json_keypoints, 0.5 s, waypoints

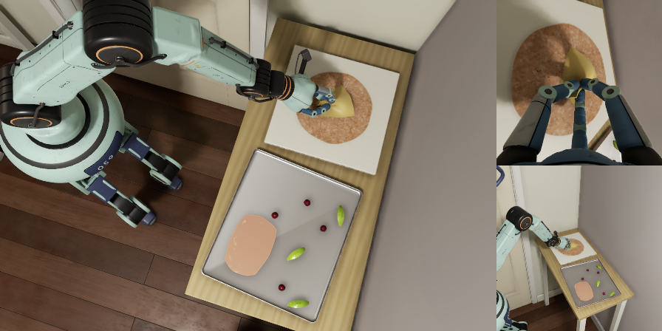R 482 439 44, 58 49 -65, 80 -47 37, 4, tips 0 -9 148, 9 5 149, -9 7 149. Base. Camera 567 -29 1036, -15 20 -97, 82 58 0
{"arm": {"points": [412.4, 380.0, 121.7, 472.7, 444.4, 39.4, 492.0, 433.2, 48.2], "thumb": [0.0, -8.5, 148.3], "index": [8.9, 5.5, 148.7], "middle": [-8.9, 6.6, 148.6]}, "base": [0.0, 0.0, 0.000]}

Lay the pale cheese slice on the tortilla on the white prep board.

{"arm": {"points": [414.4, 377.3, 110.9, 474.9, 439.8, 27.6, 491.1, 430.5, 34.8], "thumb": [0.0, 2.3, 143.1], "index": [-2.9, -2.0, 141.4], "middle": [4.2, -2.1, 141.4]}}
